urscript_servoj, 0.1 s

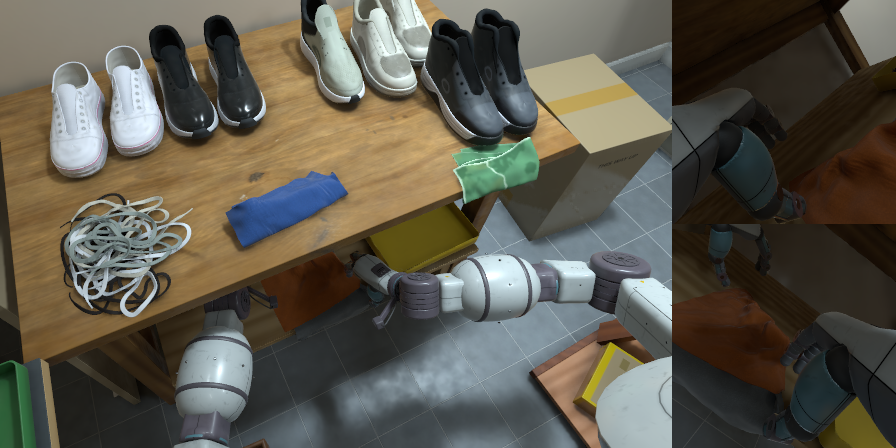R joints 94 30 -74 110 9 -75 70, 784 37 417, 19 3 -98, 97 13 19, 76, tips 21 10 154, 30 106 155, 5 107 155. L joints 89 44 -55 77 72 -12 -14, 1005 246 425, 49 -25 -84, -74 40 -55, 79, tips 21 -8 153, 30 -108 154, 6 -108 155. Torso joints 90. Base. Camera 342 344 1495, 50 -25 -83, -43 -90 1
servoj([1.6336, 0.5247, -1.2998, 1.9215, 0.1624, -1.3126, 1.2191]) # right
rq_move(93) # right
set_thumb([0.021, 0.010, 0.154]) # right
set_index([0.030, 0.106, 0.155]) # right
set_middle([0.005, 0.107, 0.155]) # right
servoj([1.5458, 0.7692, -0.9533, 1.3511, 1.2552, -0.2097, -0.2452]) # left
rq_move(85) # left
set_thumb([0.021, -0.008, 0.153]) # left
set_index([0.030, -0.108, 0.154]) # left
set_middle([0.006, -0.108, 0.155]) # left
set_torso([0.090])
set_base([0.000, 0.000, 0.0000])

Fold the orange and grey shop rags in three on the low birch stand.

servoj([1.6222, 0.5276, -1.3079, 1.9272, 0.1264, -1.3062, 1.2321]) # right
rq_move(75) # right
set_thumb([0.021, 0.005, 0.154]) # right
set_index([0.030, 0.109, 0.155]) # right
set_middle([0.005, 0.110, 0.155]) # right
servoj([1.4344, 0.7768, -0.8143, 1.4631, 0.9937, -0.2870, -0.0342]) # left
rq_move(84) # left
set_middle([0.006, -0.109, 0.155]) # left
set_base([0.000, 0.000, -0.0004])
